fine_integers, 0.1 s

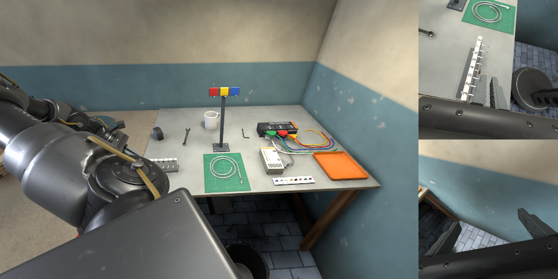R 475 -464 370, 78 -1 -63, 7 -99 10, 110. L 121 670 134, 59 -31 -75, -47 -88 0, 8. Base. Head 58 38. Camera 95 73 642, 41 67 -62, 85 -53 0
47544,-46431,37036,27741,1705,13247,11000,12110,66964,13443,27001,-6835,10316,850,0,0,0,10148,6687

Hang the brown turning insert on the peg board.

47570,-46468,36988,27752,1708,13245,11000,10074,66715,16288,26933,-6864,10272,4663,-13,1,-6,10143,6687
